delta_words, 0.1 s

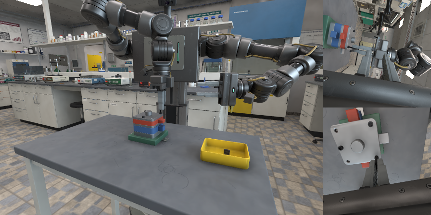R 0 142 625, 0 100 0, 37 0 93, 4. L 133 68 570, -100 0 1, 0 -100 0, 24. Camera 267, 0 23 97, 100 0 0

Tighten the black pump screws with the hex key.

R left 2 up 15 away 2 ccw 3 close 4 L right 0 tipaway 0
